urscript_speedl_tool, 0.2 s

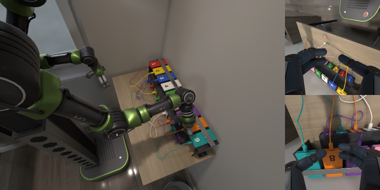R 240 744 301, 7 100 2, -33 0 94, 25, tips 0 -22 129, 12 20 130, -12 21 131. L -224 709 570, 40 82 -41, -28 54 80, 25, tips 0 22 129, 12 -21 131, -12 -21 131. Base. Camera 910, 1 82 58, 100 -1 0

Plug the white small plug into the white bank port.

speedl(in_tool([0.126, 0.039, -0.019, -0.19, -0.03, 0.01]), a=5) # right
rq_move(203) # right
set_thumb([0.000, 0.000, 0.000]) # right
set_index([0.000, 0.000, 0.000]) # right
set_middle([0.000, 0.000, 0.000]) # right
speedl(in_tool([-0.017, -0.021, 0.045, -0.18, -0.19, -0.37]), a=5) # left
rq_move(204) # left
set_thumb([0.000, 0.000, 0.000]) # left
set_index([0.000, 0.000, 0.000]) # left
set_middle([0.000, 0.000, 0.000]) # left
set_base([0.000, 0.000, 0.00])
